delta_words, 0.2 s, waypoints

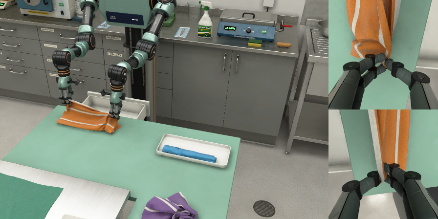R -481 945 1503, 2 99 -14, -28 -13 -95, 0, tips 0 -4 145, 12 1 146, -12 3 148. L -228 978 1430, -8 99 -7, 28 9 96, 0, tips 0 12 145, 12 -4 146, -12 -1 147. Base. Camera 1884, 1 55 84, 100 -1 0

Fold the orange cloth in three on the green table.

R right 4 down 12 away 12 tipaway 2 tipright 1t500524485i500482489m500477487 L right 3 down 10 away 12 tipaway 2 tipright 1t500474485i500519490m500520488
